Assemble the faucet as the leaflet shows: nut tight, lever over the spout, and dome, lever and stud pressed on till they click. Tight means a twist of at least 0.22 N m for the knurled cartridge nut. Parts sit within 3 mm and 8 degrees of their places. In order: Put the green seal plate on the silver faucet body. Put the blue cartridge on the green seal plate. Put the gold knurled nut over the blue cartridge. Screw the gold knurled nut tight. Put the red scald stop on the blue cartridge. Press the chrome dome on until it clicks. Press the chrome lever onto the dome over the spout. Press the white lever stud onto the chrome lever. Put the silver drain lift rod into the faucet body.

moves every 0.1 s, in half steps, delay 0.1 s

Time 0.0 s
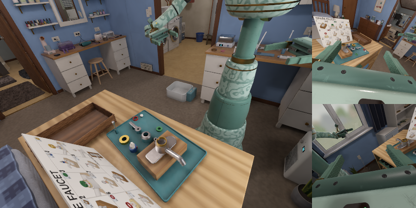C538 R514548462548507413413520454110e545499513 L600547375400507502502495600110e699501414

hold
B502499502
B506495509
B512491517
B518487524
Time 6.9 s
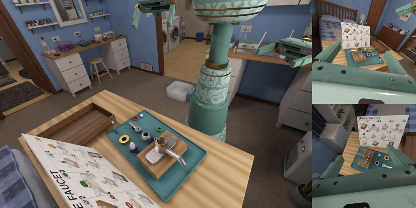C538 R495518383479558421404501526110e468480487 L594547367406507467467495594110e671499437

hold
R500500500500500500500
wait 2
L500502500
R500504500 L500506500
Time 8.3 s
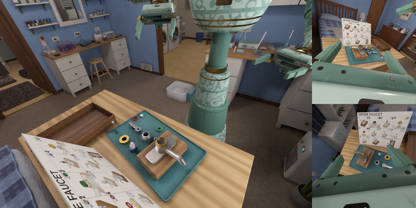C538 R495529383479558421403500525110e468491486 L594558367406507467467495594110e671509436

R501544502e500540500 L500544500e499542498
R500540500e500540500 L500540500e500540500
R500538500e500538500 L500540500e502538499
R500540500e500538500 L500540500e502538499
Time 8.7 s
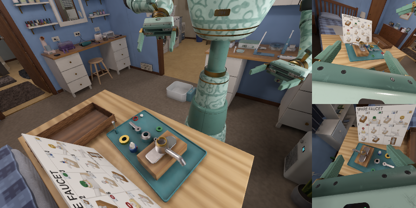C538 R495539383479558421403500525110e468500487 L594568367406507467467495594110e671519436

R500538500e497538500 L500536500e501538502
R500538500e497538500 L500538500e501538502
R500540500e500540500 L501542502e500540500
R500538500e500540500 L500538500e500538500
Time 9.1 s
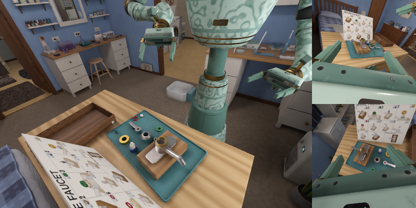C538 R495548383479558421403500525110e467509486 L594577367406507467467495594110e671528436

R500536500e498538501 L500536500e501538502
R500536500e497538500 L500536500e503538500
R500540500e500540500 L500540500e502540499
R500542500e500540500 L500542500e500540500
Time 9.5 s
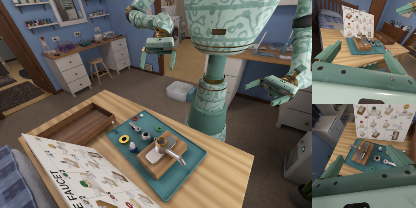C538 R495557383479558421403500525110e467518486 L594586367406507467467495594110e671536435

R500540500e498540501 L500540500e500540500
R500540500e500540500 L500540500e500540500
R500540500e500540500 L501540502e500538500
R500540500e499538498 L500540500e500538500
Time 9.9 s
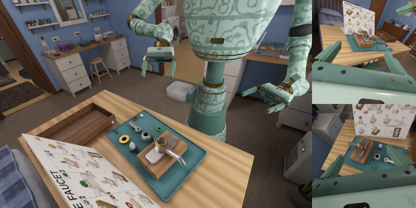C538 R495566383479558421403500525110e467527486 L594595367406507468467495594110e671545435

R500538500e497538500 L500538500e500538500
R500538500e497540500 L500538500e500538500
R500538500e497540500 L500538500e501538502
R500540500e498540501 L500540500e500538500
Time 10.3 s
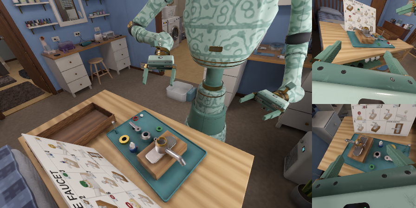C538 R495575383479558421403500525110e467536486 L594604367406507467467495594110e671554435

R500540500e498540501 L501540502e500538500
R501542502e499540498 L500542500e499538498
R501538502e497540500 L500538500e500538497
R500538500e497540500 L500538500e500538500
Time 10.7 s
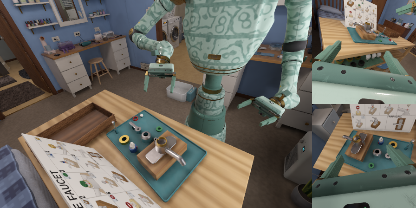C538 R495584383479558421403500525110e467545486 L594613367406507467467495594110e670562435

R500538500e497540500 L500538500e500538500
R500538500e499540498 L500538500e500538500
R500538500e499540498 L500538500e500536500
R500542500e499540498 L500542500e499538498
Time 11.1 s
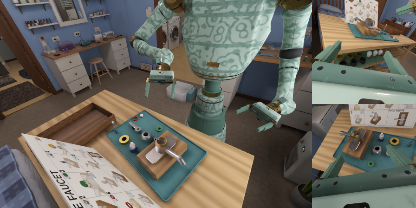C538 R495593383479558421403500525110e466554485 L594622367406507467467495594110e670571435

R500540500e497540500 L500540500e499538498
R500538500e497540500 L498538501e500536500
R500538500e497540500 L501538502e500536500
R500538500e497540500 L501538502e500536500
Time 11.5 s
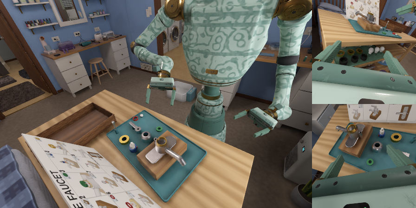C538 R495602383479558421403500525110e466563485 L594631367406507467467495594110e670579434

R500540500e497540500 L500540500e499538498
R500540500e497540500 L500538500e499536498
R501538502e496540498 L500536500e500536497
R501532502e496540498 L500532500e503534500
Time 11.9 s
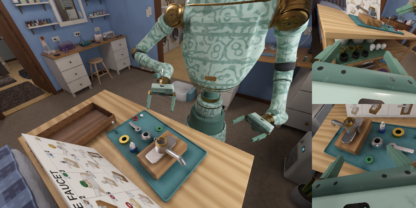C538 R495611383479558421403500525110e465572485 L594640367406507467467495594110e670588434

R500526500e495538496 L500528500e504532502
R500520500e496526498 L500520500e501522502
R500512500e500516500 L500514500e500514500
R500506500 L500508500
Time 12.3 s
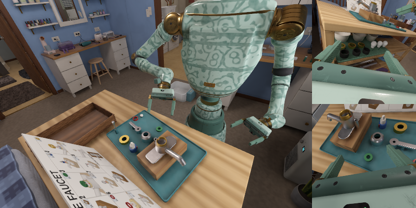C538 R495617383479558421403500525110e464579484 L594646367406507467467495594110e670594434

hold
hold
hold
hold
R499514496500502500482
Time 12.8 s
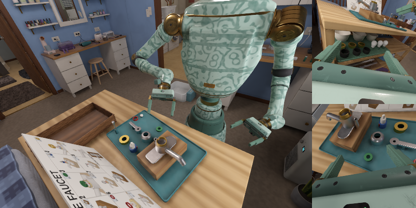C538 R495617383479557421403500525110e464580484 L594647367406507467467495594110e670595434

R497528492500504500460
R494540489500506500462
R493546488500508500478
R497540490500506500500
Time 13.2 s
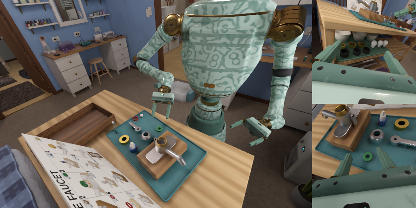C538 R494623381477558422404500528063e466583483 L594647367406507467467495594110e670595434

R497528492500504500500
R498514497
hold
hold
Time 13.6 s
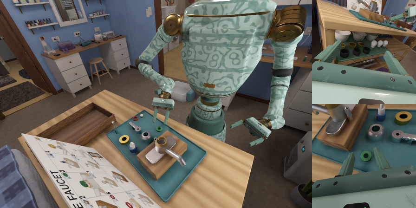C538 R494630379474557422405500531049e469586482 L594647367406507467467495594110e670595434

hold
R498514494
R495526486500502500500
R493528485
R496524488
